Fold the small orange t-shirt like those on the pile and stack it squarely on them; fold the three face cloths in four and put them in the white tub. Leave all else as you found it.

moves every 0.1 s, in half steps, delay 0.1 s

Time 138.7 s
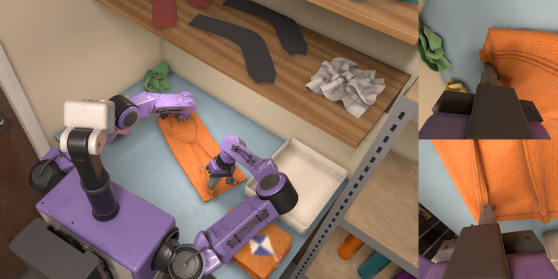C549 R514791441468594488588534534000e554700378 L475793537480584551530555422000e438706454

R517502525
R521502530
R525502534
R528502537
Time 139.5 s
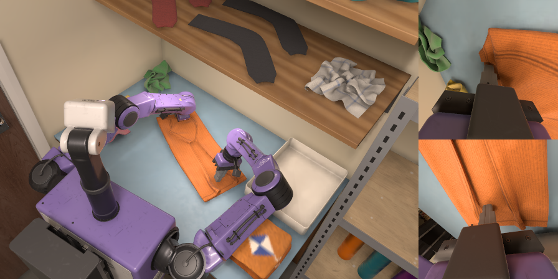C549 R520792450468594487588534534000e552703383 L475793537480584551530555422000e438706454

R504510508
R503512503
R501512503
R501510503
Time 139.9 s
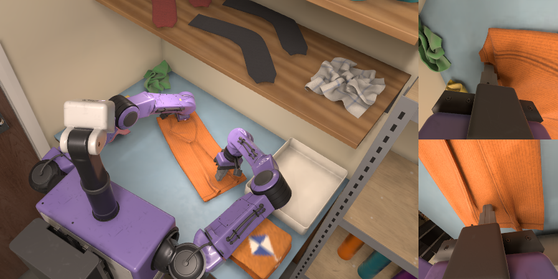C549 R521793451468594488588534534000e552704384 L475793537480584551530555422000e438706454

hold
R500506500
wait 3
R498506499500502500500 L504508501500502500500
R495506496 L506508502
R488506492500506500500 L510508501498506499500
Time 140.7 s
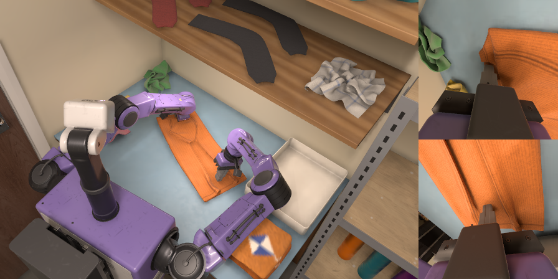C549 R521793451468594488588534534000e552704384 L476793537480584551530555422000e438706454

R483506488499510502500e508498488 L516508503498510499500
R476506484499514502500e509494486 L520508504498514499500
R471506480499516502500e508490484 L524508504498518499500
R469506479498518499500e505486485 L527508503500518500500
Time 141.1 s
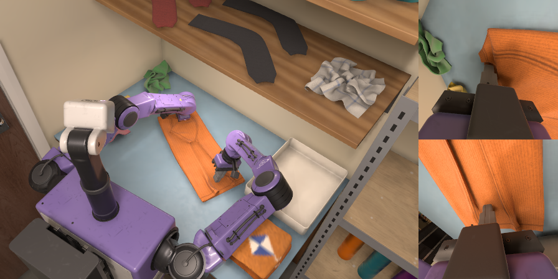C549 R518793449468594490589534529000e553703382 L478793537483584552526555420000e438707454

R468506477498520499500e503484486 L529508501500520500500
R468506477498520499500 L532508500498520499500
R468506477499520502500 L532508500498520499500
R465506478499520502500 L532508498498520499500
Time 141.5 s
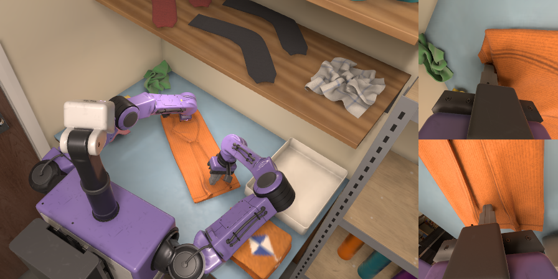C549 R513793446467594493592533520000e553700380 L482793538488584554517555418000e438708455

R467506478499520502500 L533508496498520499500
R467506478497520501500 L535508497498520499500
R467506478497520501500 L535506495498520499500
R467506480498518499500 L536508493500520500500
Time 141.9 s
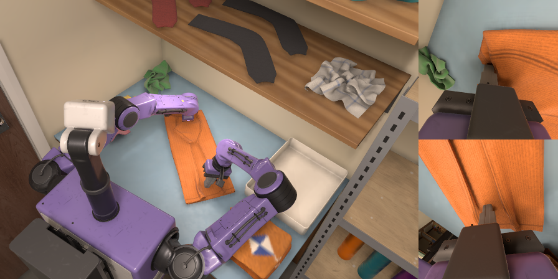C549 R508793442466594497594534510000e552697378 L487793537494584554509555417000e438708455

R468506481500518500500 L534508492501520498500
R470506482500518500500 L533508490501518498500
R472506482499516502500 L530508491498516499500
R479506487497512501500 L525508494498514499500
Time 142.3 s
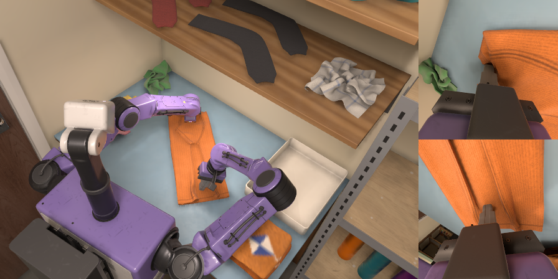C549 R504793440466594501594534501000e551693377 L491793536500583555500555417000e439708454

R484506490497510501500 L518508496
L511508497498506499500
hold
hold
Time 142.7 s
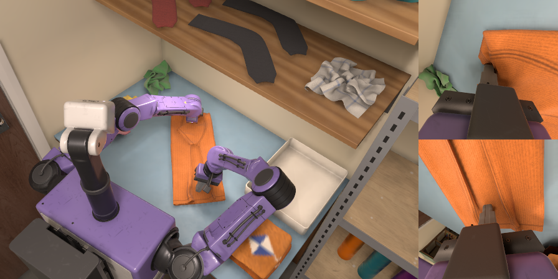C549 R501793438466594502594534496000e550692377 L494793535503584555496555416000e439709454

R498506499500500500500
hold
hold
R496506499 L504508499498502499500
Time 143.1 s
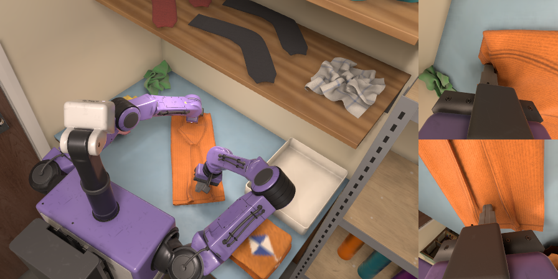C549 R501793438466594502594534496000e550692377 L494793535503584555496555416000e438709454

R493506496497504501500 L507508498498504499500
R487506494497508501500 L515508494498508499500
R482506490497512501500 L522506492500510500500
R475506487500514500500 L531506489500514500500
R471506486500516500500 L536506487498518499500
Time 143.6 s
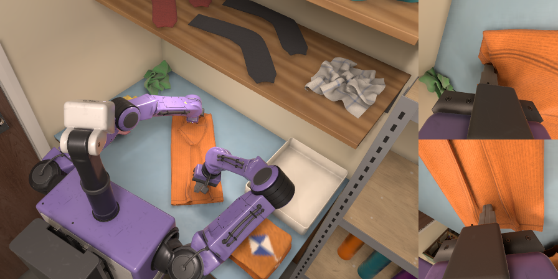C549 R499793437466594503594534492000e549690377 L496793535505584555493555417000e439709454

R469506485498518499500 L539506486498520499500
R469506485498520499500e484482505 L537506485498520499500
R469506485498520499500e481482506 L537506483500520500500
R469506485499520502500e481480506 L540506482500520500500
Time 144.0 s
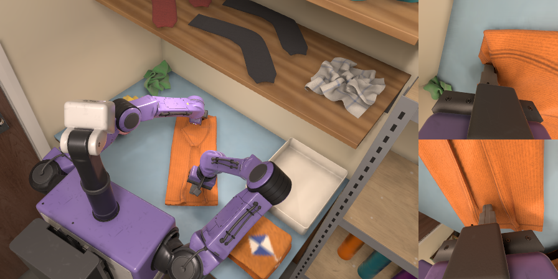C549 R495793435467594506593533482000e546687378 L502793533510584554484555418000e439710454

R471506486499518502500 L540506482498520499500
R473506487499518502500 L538506481498520499500
R472506489500518500500 L538506481498518499500
R472506489498518499500 L537506479500518500500
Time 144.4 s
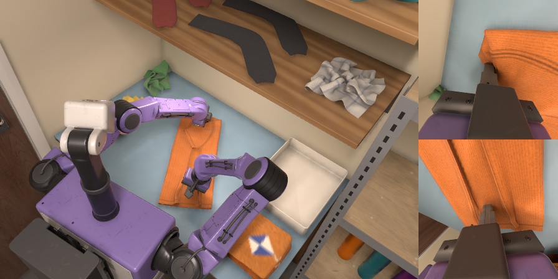C549 R490793433467594510590534473000e542683379 L507793530516584552476555420000e440711454

R473506491498518499500 L537506477500518500500
R473506491497518501500 L537506477498518499500
R475506492499518502500 L537506477498518499500
R475506492499518502500 L535506476498518499500
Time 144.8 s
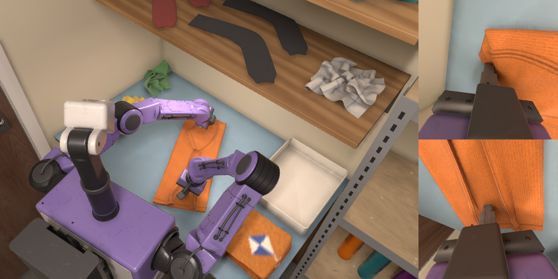C549 R486793432469594513587534465000e536679380 L513793527521584551469555422000e441712453

R477506492500518500500 L535506476500518500500
R477506492500518500500 L534506473500518500500
R477506492500516500500 L534506473500518500500
R479506493499516502500 L534506473498518499500
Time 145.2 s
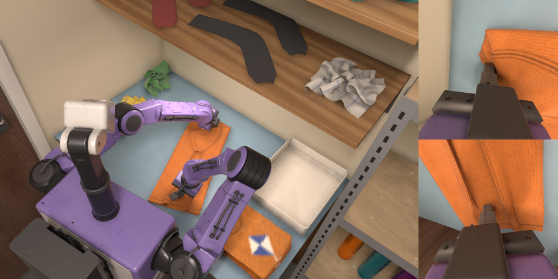C549 R483793431470594516584534457000e530675381 L518793523525584549461555426000e442713453

R479506495497516501500 L534506473498518499500
R479506495497518501500 L534506473498518499500
R480506496498518499500 L532506473498516499500
R480506496500516500500 L532506473498516499500
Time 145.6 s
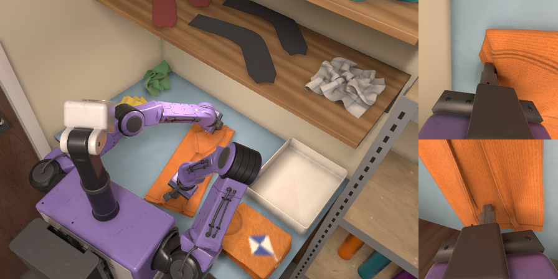C549 R479793430471594518579534449000e524673382 L523793519530584546455555430000e442713452

R482506496500514500500 L530506474500516500500
R484506497499514502500 L527506475500514500500
R488506498 L522506480500512500500
R492506497499508502500 L516506484
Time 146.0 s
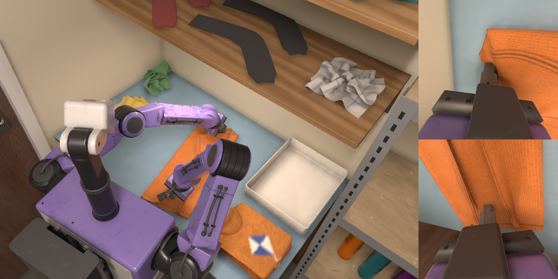C549 R477793430473594521575534443000e519671383 L527793516533584544449555434000e443714452

R494506498
hold
hold
hold
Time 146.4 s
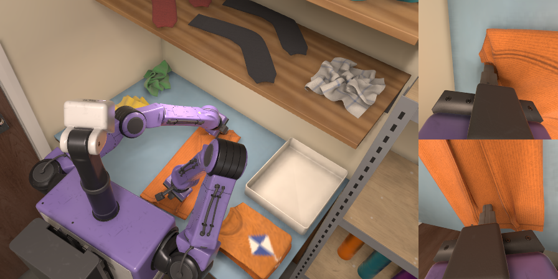C549 R476793430473594521573534441000e518670383 L529793514534583543448555435000e443714451

R498506499498500499500 L500506500
hold
L495506503
L492506506
R500504500 L491504508
